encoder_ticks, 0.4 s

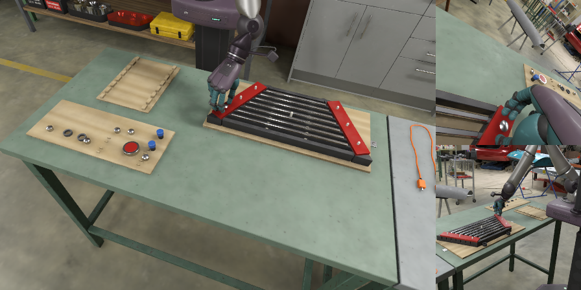R joints -40 40 0 112 -78 32 130, 470 232 929, 0 0 -100, 94 -34 0, 30, tips 15 24 125, 24 69 125, 6 70 125, -10 40 64, -21 39 58. Torso joints 761. Base. Camera 1105 404 1525, -61 -18 -77, -33 94 4
1588,2502,2051,3320,1162,2417,3527,30,15,24,125,24,69,125,6,70,125,-10,40,64,-21,39,58,761,0,0,2048

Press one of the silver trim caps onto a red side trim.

1577,2465,2060,3349,1181,2432,3521,30,15,24,125,24,69,125,7,70,125,-10,40,66,-21,39,59,761,0,0,2048
